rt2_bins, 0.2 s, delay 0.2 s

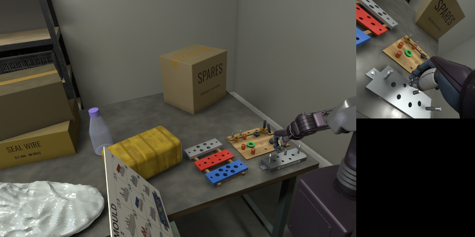R 485 -124 59, 1 0 -100, 99 14 1, 1, tips 12 33 105, 21 45 105, 5 47 105, -8 35 49, -18 34 44. Base. Camera -256 405 741, 84 -14 -52, -20 -98 -7

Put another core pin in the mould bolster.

0 128 128 128 128 128 128 255 128 128 128 128 128 128 128 128 128 128 128 128 128 128 128 128 128 128
